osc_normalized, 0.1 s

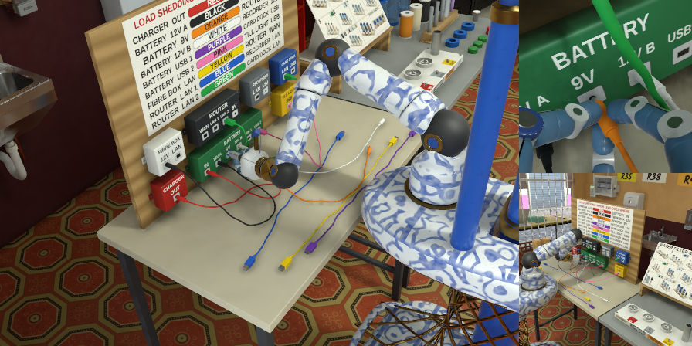R 616 125 65, 90 -31 -30, -43 -60 -67, 7, tips 0 -12 144, 10 4 145, -11 4 145. Base. Camera -273 1089 975, 52 -61 -60, -80 -60 -8

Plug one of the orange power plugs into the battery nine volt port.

[0.010, 0.001, -0.002, 0.000, 0.000, 0.000, 0.96, 0.000, 0.000, 0.000, 0.000, 0.000, 0.000, 0.000, 0.000, 0.000, 0.000, 0.000, 0.000]
